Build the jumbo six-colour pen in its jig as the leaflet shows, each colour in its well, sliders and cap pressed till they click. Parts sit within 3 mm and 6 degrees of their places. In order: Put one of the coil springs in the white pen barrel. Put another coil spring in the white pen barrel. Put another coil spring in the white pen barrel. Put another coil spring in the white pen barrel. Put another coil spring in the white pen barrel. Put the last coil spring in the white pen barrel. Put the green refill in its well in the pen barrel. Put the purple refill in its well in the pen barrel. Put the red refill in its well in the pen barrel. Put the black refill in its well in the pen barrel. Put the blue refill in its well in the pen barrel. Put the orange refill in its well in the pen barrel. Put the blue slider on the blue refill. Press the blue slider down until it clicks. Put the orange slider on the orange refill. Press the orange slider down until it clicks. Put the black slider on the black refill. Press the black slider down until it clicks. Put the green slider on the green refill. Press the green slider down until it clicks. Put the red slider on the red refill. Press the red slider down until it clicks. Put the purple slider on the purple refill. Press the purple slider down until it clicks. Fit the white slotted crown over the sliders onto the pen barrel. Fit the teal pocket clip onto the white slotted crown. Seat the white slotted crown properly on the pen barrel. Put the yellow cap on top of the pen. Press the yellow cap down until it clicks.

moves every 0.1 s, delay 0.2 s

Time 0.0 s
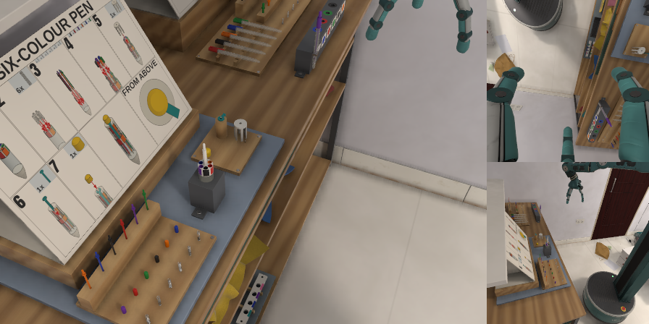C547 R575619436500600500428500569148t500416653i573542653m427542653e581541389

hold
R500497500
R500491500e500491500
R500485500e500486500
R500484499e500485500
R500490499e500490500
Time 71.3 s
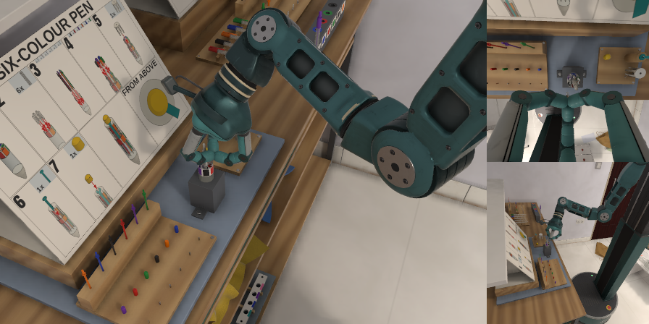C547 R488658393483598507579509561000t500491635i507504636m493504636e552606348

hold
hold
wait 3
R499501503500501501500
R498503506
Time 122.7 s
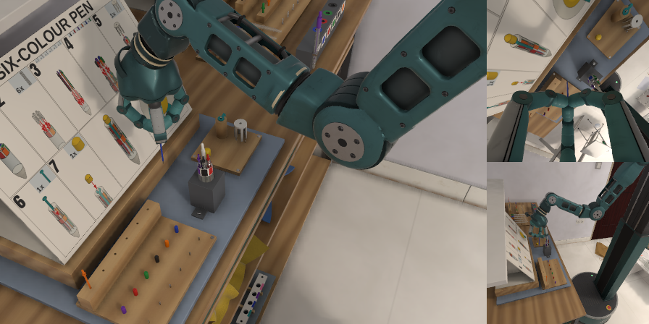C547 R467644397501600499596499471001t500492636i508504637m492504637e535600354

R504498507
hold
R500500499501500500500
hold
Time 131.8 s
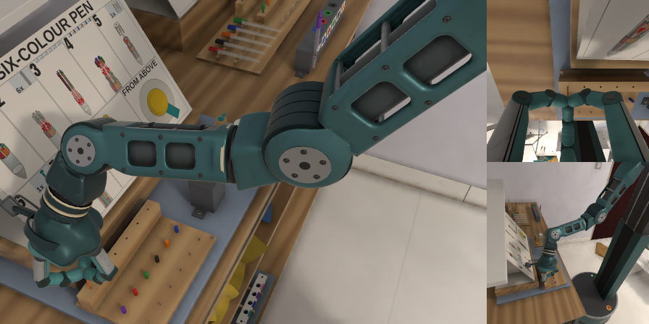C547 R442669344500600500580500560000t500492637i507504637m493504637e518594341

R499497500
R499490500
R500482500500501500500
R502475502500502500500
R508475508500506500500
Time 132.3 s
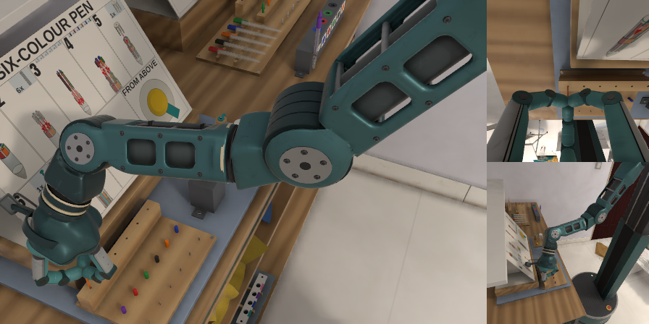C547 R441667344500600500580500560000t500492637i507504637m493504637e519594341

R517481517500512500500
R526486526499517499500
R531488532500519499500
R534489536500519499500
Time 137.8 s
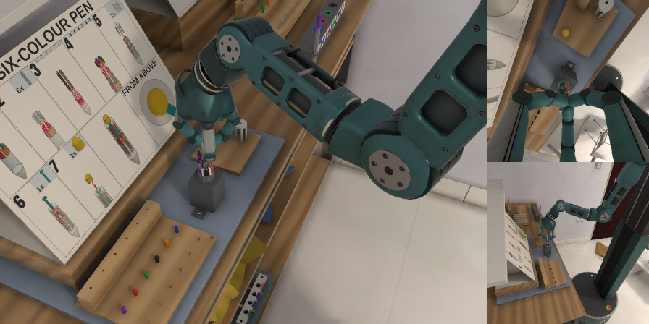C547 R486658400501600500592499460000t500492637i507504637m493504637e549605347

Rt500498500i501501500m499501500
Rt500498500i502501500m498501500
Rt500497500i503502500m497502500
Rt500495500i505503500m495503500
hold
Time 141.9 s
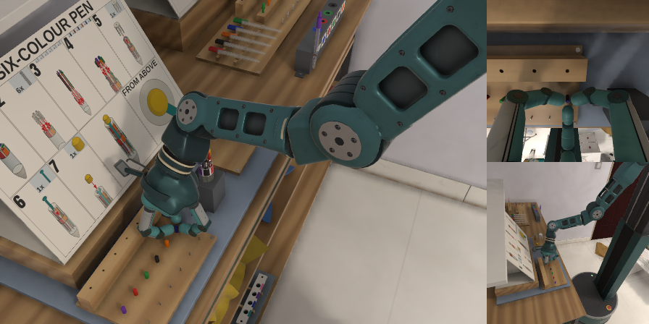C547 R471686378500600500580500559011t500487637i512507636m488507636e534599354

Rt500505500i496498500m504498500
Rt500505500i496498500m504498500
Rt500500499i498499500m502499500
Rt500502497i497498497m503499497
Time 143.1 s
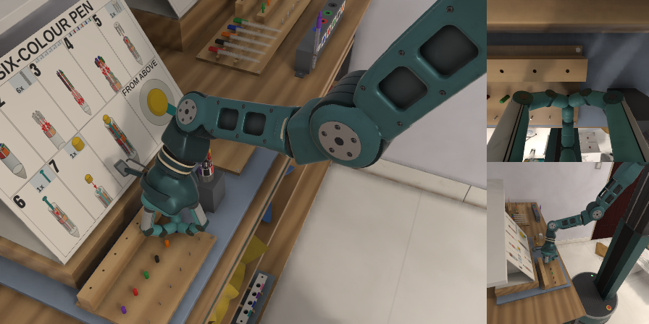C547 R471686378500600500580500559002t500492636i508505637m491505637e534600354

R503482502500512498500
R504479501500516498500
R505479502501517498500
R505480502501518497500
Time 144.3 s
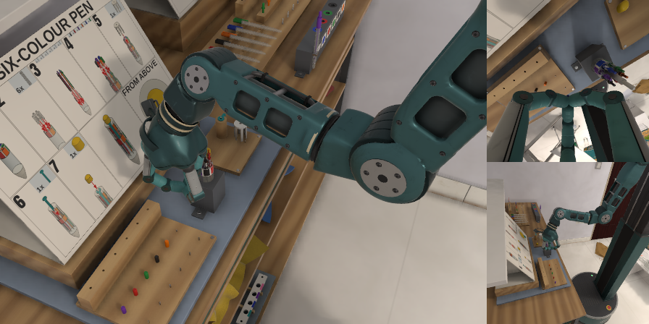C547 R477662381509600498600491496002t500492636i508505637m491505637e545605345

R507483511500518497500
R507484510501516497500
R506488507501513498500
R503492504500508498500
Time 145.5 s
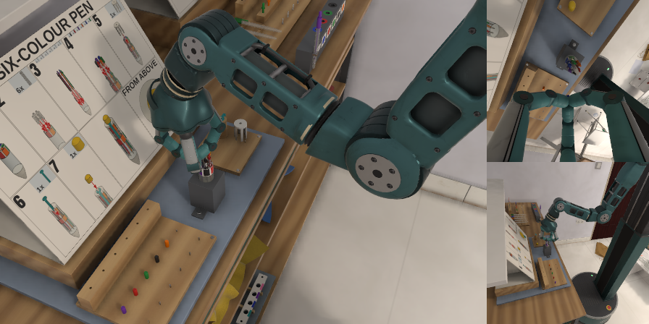C547 R481652387513599496592486464002t500492636i508505637m491505637e543604346

R499500509500498499500
R496500517499496499500
R495501523499495499500
R497505522500495499500
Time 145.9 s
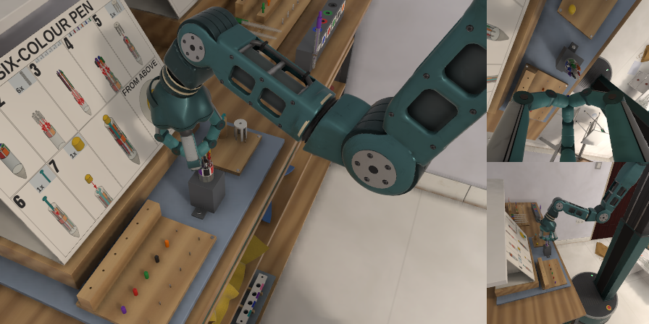C547 R481653389514599496593485466002t500492636i508505637m491505637e543604347

R500507517500496499500
R503507510500497499500
R505506505500498499500
R503505502
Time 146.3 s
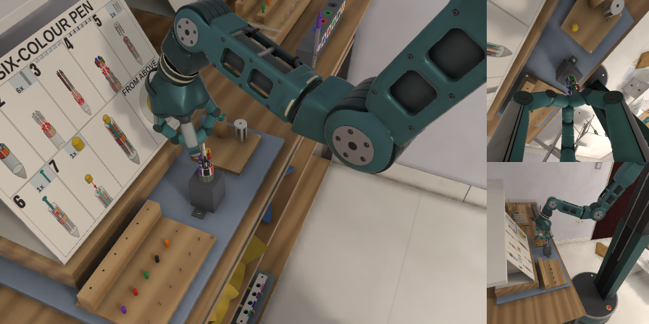C547 R480655398516599496595483472002t500492636i508505637m491505637e538601353

R501504501
R499503500
R499503500
R500502500
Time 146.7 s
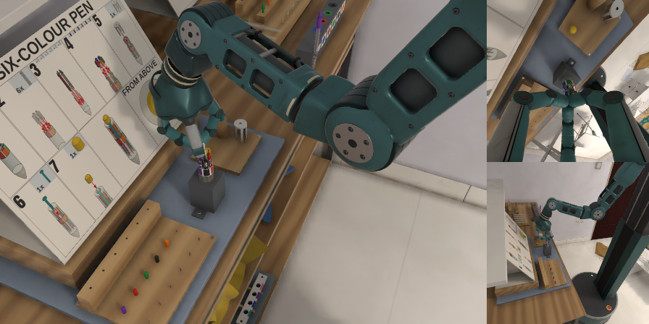C547 R481657399517599496595483474002t500492636i508505637m491505637e538601354

hold
hold
R500500500
Rt500503499i494497495m506497495
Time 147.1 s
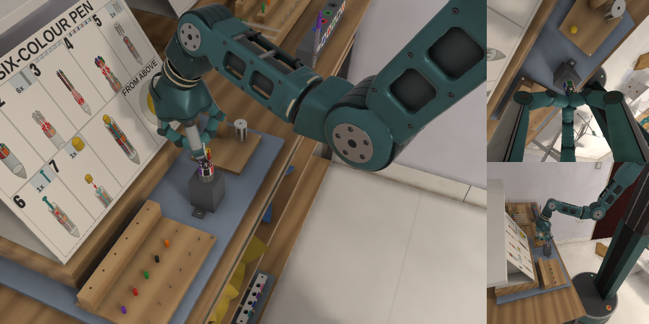C547 R481657399517599496595483473002t500492636i508505637m491505637e538601354

Rt500501499i498499498m502499498
Rt500499500i501500500m499500500
Rt500498500i501501500m499501500
Rt500497500i502501500m498501500
Rt500493500i505503500m495503500
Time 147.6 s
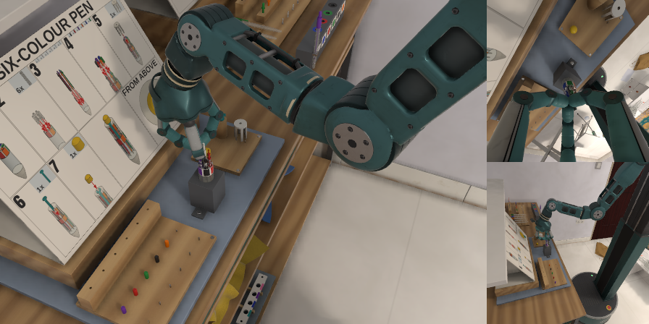C547 R481658399517599496595483473003t500492637i509505637m491505636e538601354

Rt500489500i509505500m490505500
Rt500485501i512507500m488507500
Ri509505500m491505500
Rt500494500
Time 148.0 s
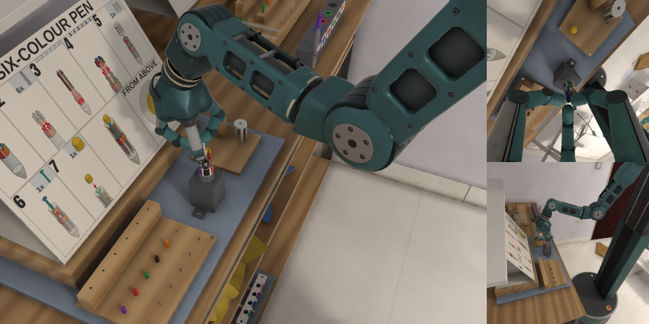C547 R481658399517599496595483473018t500483637i515508636m485509636e538601354

hold
Rt500500499
hold
R503498499
R507496498501500502500
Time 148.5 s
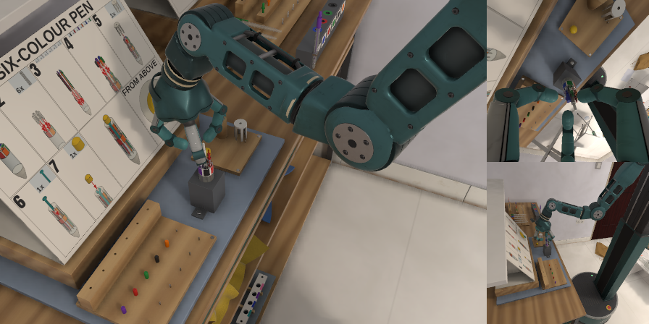C547 R481658399517599496595483473034t500475636i522512637m478513636e538601354

R511497496502502506500
R513499495503505510500
R512499496503505511500
R509500497502503509500
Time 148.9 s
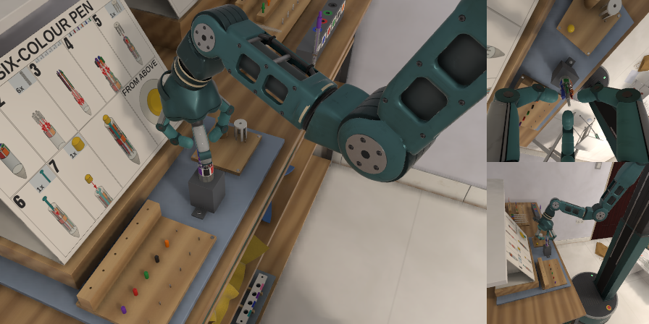C547 R484656398511599498595489471034t500475636i522513637m478513636e542603351

R504503498501502504500
R501507499
R500510500
R500512499
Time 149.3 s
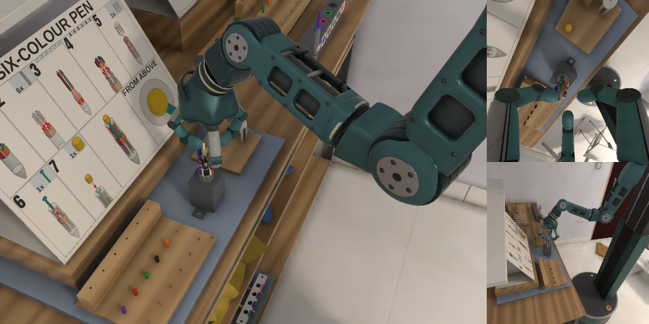C547 R487657397500600500594500467034t500475636i522513637m478513636e550606345

R501513498
R502514498t500497504
R502513498t500496506
Rt500495507
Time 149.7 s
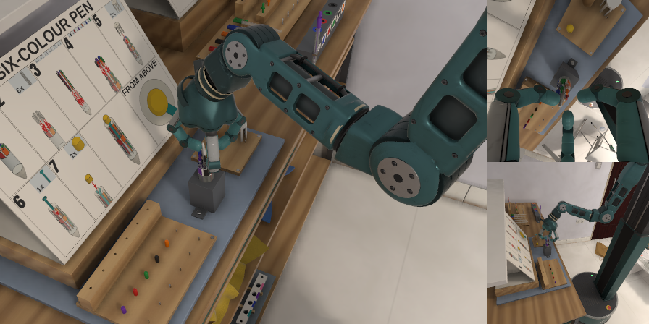C547 R486659397498600501594502466032t500478631i522513637m478513636e550606345

Rt500493508
Rt500492509
Rt500491510
Rt500491511
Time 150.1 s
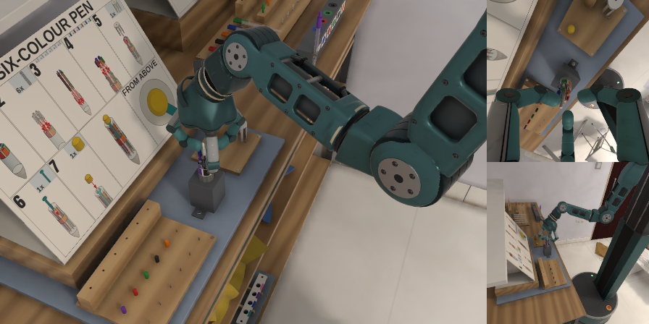C547 R486659397498600501594503466032t500478631i522513637m478513636e551606345

R504512497t500490511
R504512497t500490512
R504508498t500490512
R503503498t500489512
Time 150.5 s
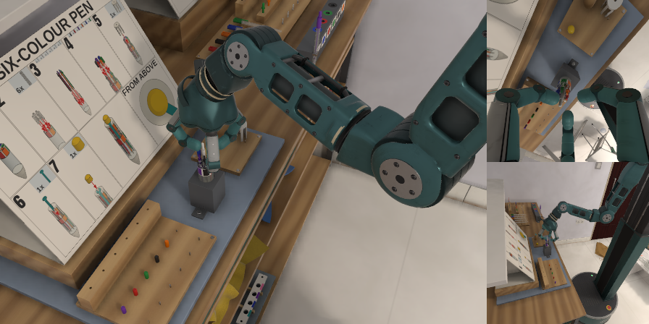C547 R486659397497600502594503467033t500476633i522513637m478513636e551606345

R503497499
R501492498499499497500t500497504i498499500m502499500
R497493494499495498500t500509497i493496500m507496500
R492496487500491499500t500512494i491495500m509495500
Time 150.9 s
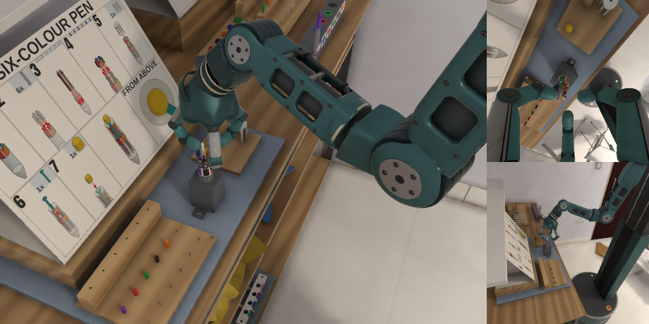C547 R487656397499600501594501467037t500470642i522513637m478513636e551606345

R491504479500486500500t500510495i496497500m504497500
R491512474500483500500t500505498i496497500m505497500
R492517473500482500500t500503499
R492519474499482500500t500503499
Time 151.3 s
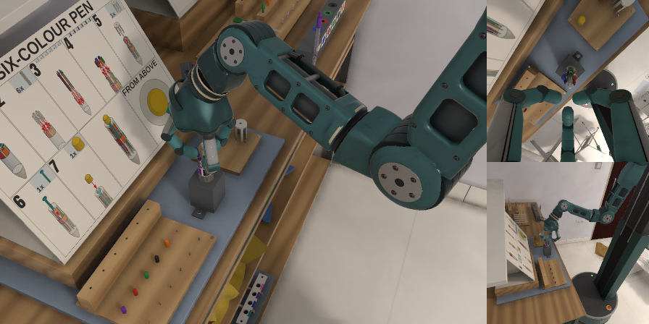C547 R484657390500600500598500482019t500481637i515509637m485509637e551606344

R490520478499482500500t500501499i498499499m502499499
R488520481500482500500t500503498i495497497m505497497
R487520484500481500500t500500499i499499499m501500499
R486520486500481500500t500502499i497498498m503499498
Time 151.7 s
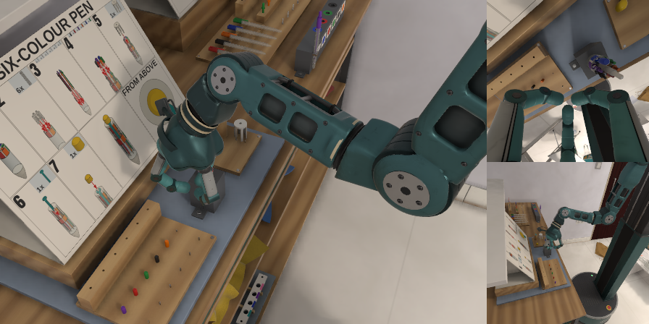C547 R480665380500600500600500509013t500484636i512507636m488507636e551606342

R485521489500482501500t500501501i502501501m497502501
R485522490500482501500t500501501
R484522492499482500500
R485521492499482500500
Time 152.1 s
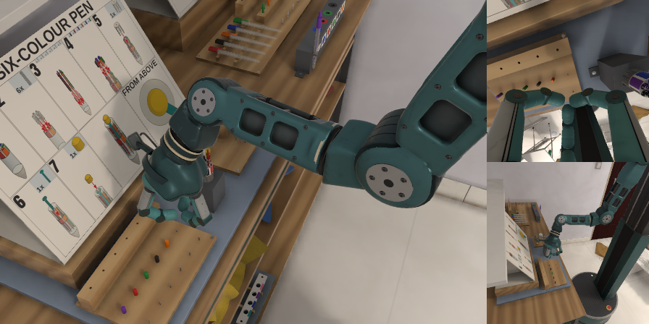C547 R474674374500600501593500536009t500486636i510506635m489506635e546605344

R488517493500486500500m500500501
R492512495500490500500
R495506497500495501500
hold
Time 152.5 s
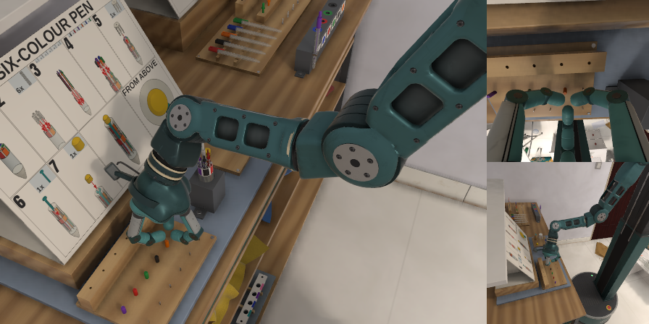C547 R468683370501600500581500558012t500486636i512507636m487507636e535601349

R501500500500500500500
hold
hold
R500503500
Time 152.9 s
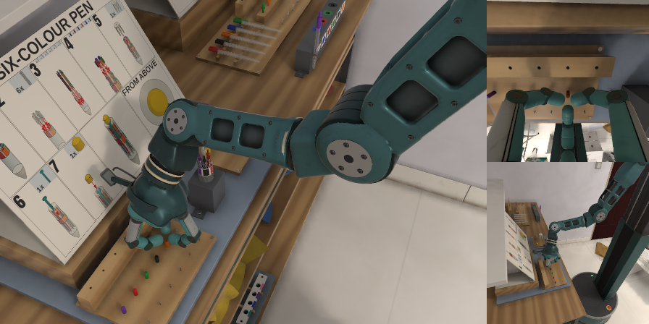C547 R468683370500600500580500559012t500486636i512507636m488507637e535601349

R500506500
R500508500
R500507500
R500504500
hold
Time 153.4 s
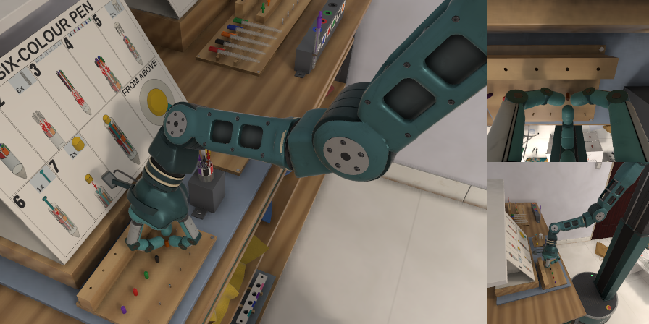C547 R468685370500600500581500559012t500486636i512507636m488507637e534600350

hold
Rt500503500i498499501m503499500
Rt500505500i496498501m504497500
hold
Rt500505500i495497500m505497500
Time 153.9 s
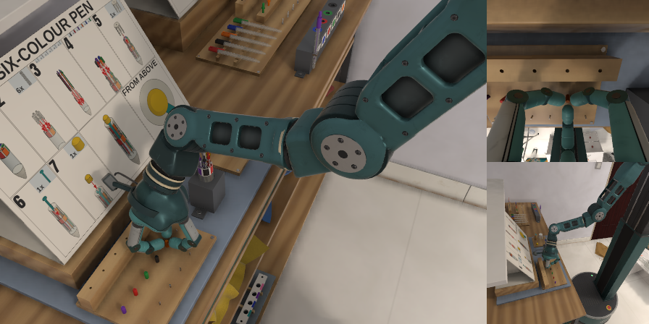C547 R468686370500600500581500559008t500488636i511506637m489506637e533600350

Rt500504500i495497499m505497499
Rt500499500i498499499
Rt500501498i497498497m503498497
Rt500504496i494497494m505497494
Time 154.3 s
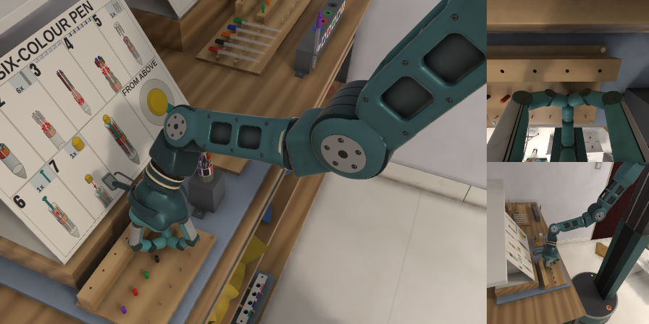C547 R468686370500600500581500559002t500491637i508505638m492504638e533600350

Rt500504497i494497495m505497495
hold
hold
hold
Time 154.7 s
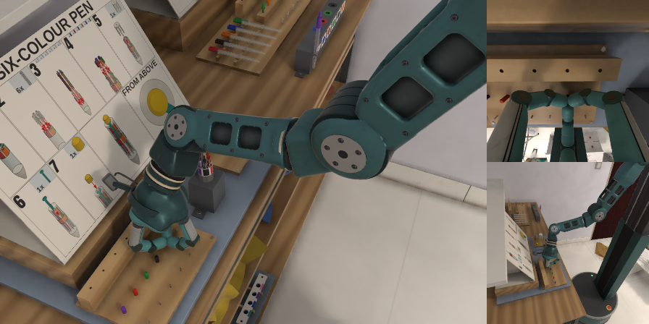C547 R468686370500600500581500559002t500491636i508505637m492504637e533600350

hold
R500495500
R500489501500502500500
R504484503499508500500
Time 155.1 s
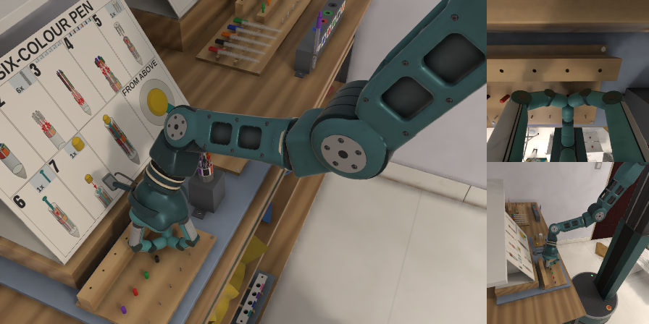C547 R468685370500600500581500559002t500491636i508505637m492504637e534600350

R507482506498514501500
R509481508497517501500
R510481509497517501500
R511482510498517501500
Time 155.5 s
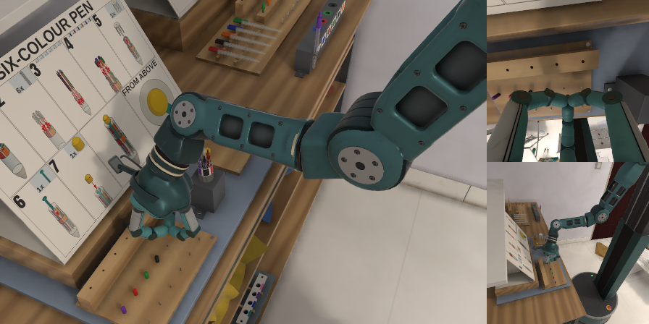C547 R470678372499600498590502544002t500491636i508505637m492504637e540603347

R511482510498518501500
R510482510498518501500
R510482510498517500500m504498497
R510481510498517500500
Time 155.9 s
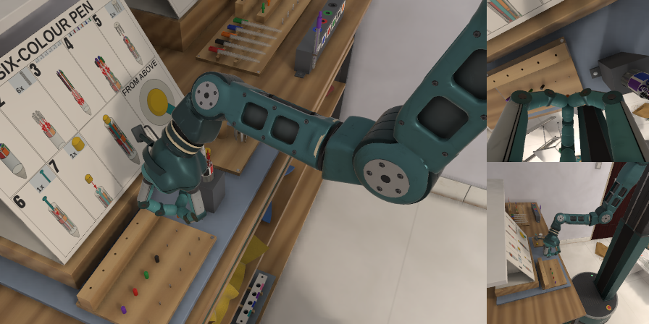C547 R474670376496600495598505519002t500491636i508505637m492504637e547605344

R509481511498517501500
R509481512498517501500
R508480513497517501500
R508481514497518500500
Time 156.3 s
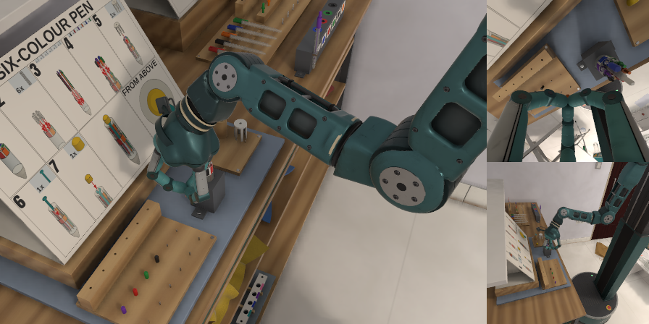C547 R478663381493600493600506496002t500491636i508505637m492504637e550606343

R507481514498517500500
R505484511499514500500
R504489508499510501500
R502494504499505500500
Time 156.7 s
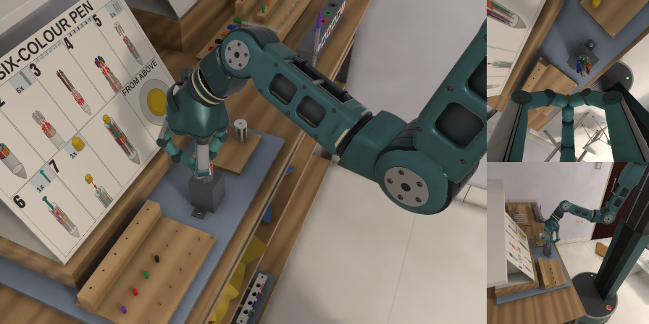C547 R481654387490599491595507469002t500491636i508505637m492504637e552606343

hold
hold
R500501500
hold
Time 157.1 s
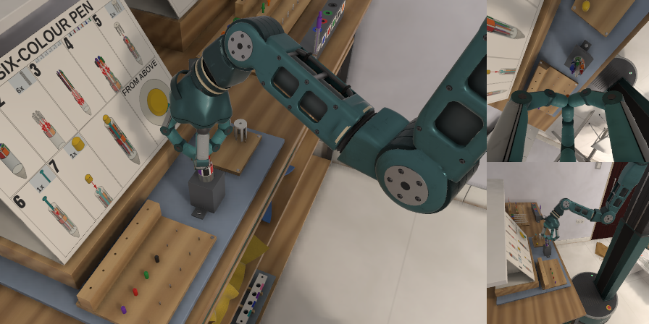C547 R482652388490599491593506465002t500491636i508505637m492504637e552606343

hold
hold
R502500504
R505499510500501501500
R508499518499502502500
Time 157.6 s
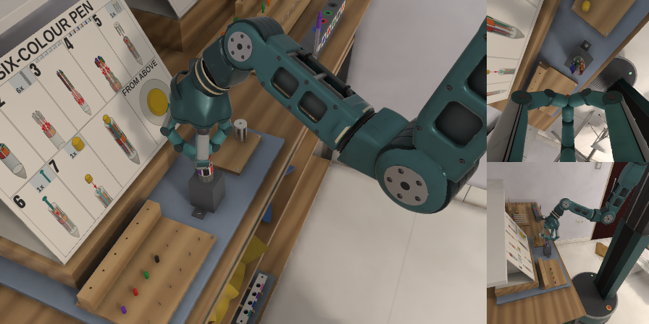C547 R482652388490599491593506465002t500491636i508505637m492504637e552606343

R511500524499503502500
R509503523
R505506518499502501500
R501508510
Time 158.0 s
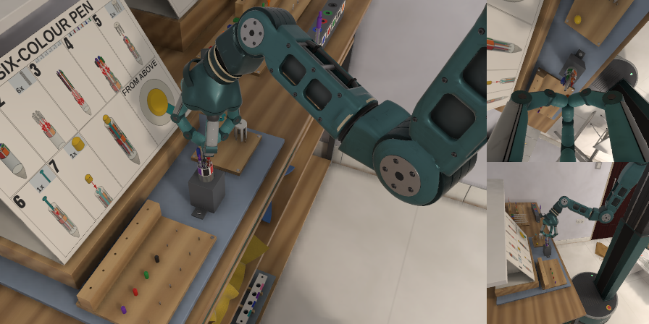C547 R485652396487599490592508462002t500491636i508505637m492504637e552606345

R499509504500501501500
R499507501
R500505500
R500504500
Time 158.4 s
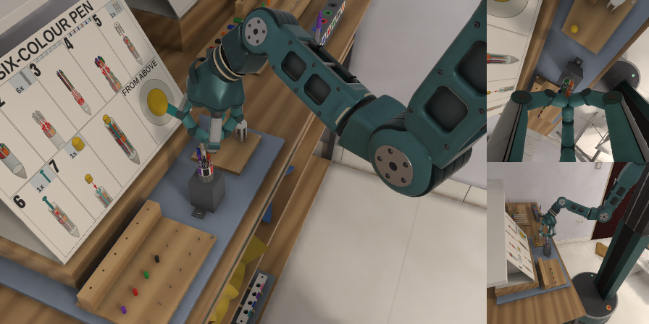C547 R486656400486598489591509460002t500491636i508505637m492504637e551605348

R500503500
R500502500
hold
hold
